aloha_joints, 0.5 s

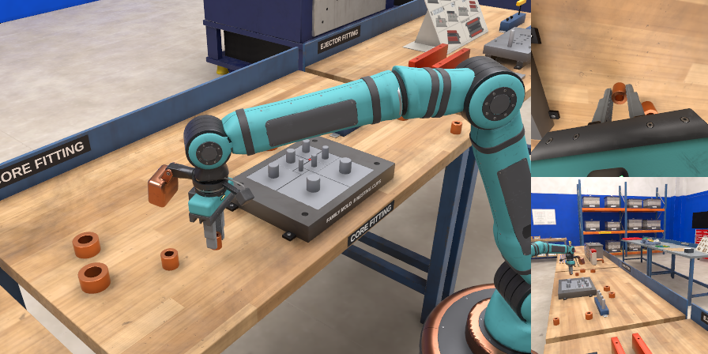R joints -51 18 81 0 80 32, 549 611 917, 0 0 -100, -33 94 0, 23. Camera -150 1231 1619, 57 -64 -51, -75 -66 -2
[-0.897, 0.320, 1.416, -0.001, 1.401, 0.562, 0.21]

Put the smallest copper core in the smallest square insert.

[-0.752, 0.164, 1.565, -0.004, 1.410, 0.416, 0.00]
